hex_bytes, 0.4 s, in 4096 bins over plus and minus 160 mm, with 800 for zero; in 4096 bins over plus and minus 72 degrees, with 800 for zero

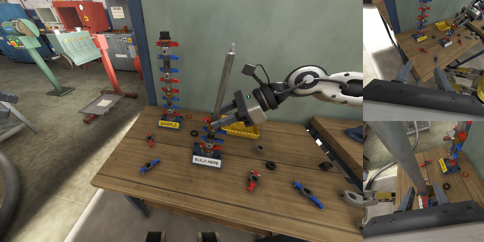R 107 246 288, -75 64 16, 21 -1 98, 46. L -372 143 213, 63 64 44, 57 0 -82, 56. Base. Head 0 42. Camera 447, 0 66 75, 100 0 0

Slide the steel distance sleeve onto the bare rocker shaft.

8007FB77F8008008009498008008008008008007D1800800800800800
